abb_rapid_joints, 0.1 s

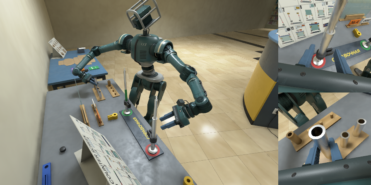R joints 67 55 -92 68 134 -94 57, 393 -287 99, -51 64 -57, 79 62 -1, 24. L joints 64 61 -49 31 124 -85 92, 547 543 225, 51 -64 -57, -78 -63 1, 48. Torso joints 423. Base. Camera 1015 795 721, -64 -56 -52, -66 75 0
T_ROB_R: MoveAbsJ [67.0,54.7,-91.9,67.9,134.0,-94.2,57.5], vmax, fine, tool0;
T_ROB_R: g_MoveTo 24.1;
T_ROB_L: MoveAbsJ [64.0,61.1,-49.0,31.4,123.6,-85.2,92.2], vmax, fine, tool0;
T_ROB_L: g_MoveTo 48.1;
Set_torso [423.4];
Set_base [0.0,0.0,0.0];

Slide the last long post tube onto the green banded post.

T_ROB_R: MoveAbsJ [69.8,57.0,-90.4,72.7,134.7,-95.4,62.2], vmax, fine, tool0;
T_ROB_R: g_MoveTo 0.2;
T_ROB_L: MoveAbsJ [64.0,61.1,-48.9,31.3,123.6,-85.3,92.1], vmax, fine, tool0;
Set_base [-0.1,0.0,0.0];
